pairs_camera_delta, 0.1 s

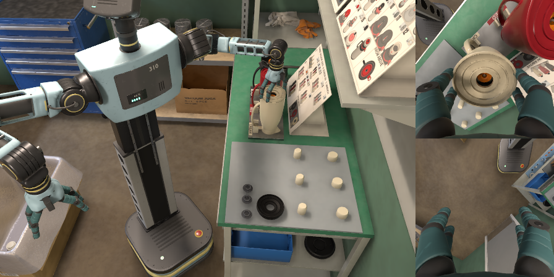R -391 201 927, 4 69 72, 81 -45 38, 112, tips 19 -66 131, 19 66 131, -19 66 131, -19 -66 131. L 297 -211 1607, 4 69 72, 75 -50 43, 98, tips 19 56 131, 19 -58 131, -19 -57 131, -19 58 131. Base. Camera 1284, -4 -69 -72

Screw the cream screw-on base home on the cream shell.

R: position x=+0 y=+0 z=+0 | L: position x=-1 y=+1 z=+0 rotation rx=+1.5 ry=+24.7 rz=+25.9 grip=-15 thumb thumb_x=+0 thumb_y=-24 thumb_z=+2 index index_x=+0 index_y=+39 index_z=+0 middle middle_x=+0 middle_y=+37 middle_z=+0 ring ring_x=+0 ring_y=-38 ring_z=+0 | base forward=+0 left=+0 turn_left=+0.0
